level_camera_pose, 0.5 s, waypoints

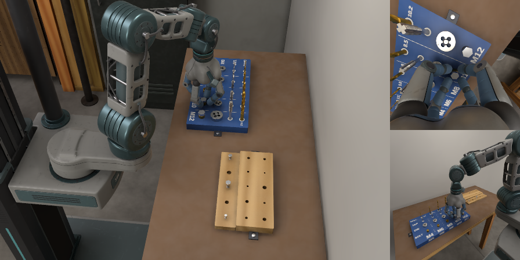R 9 932 1061, 0 100 0, -89 0 45, 26, tips 0 -23 157, 22 0 157, 0 23 157, -23 0 157. Base. Camera 980, -1 71 70, 100 2 0
R502733515500600500411500545026t500500500i500500500m500500500r500500500 B500500500

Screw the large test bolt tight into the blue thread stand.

R502733515500600500418500443017t500505500i496500500m500496500r504500500
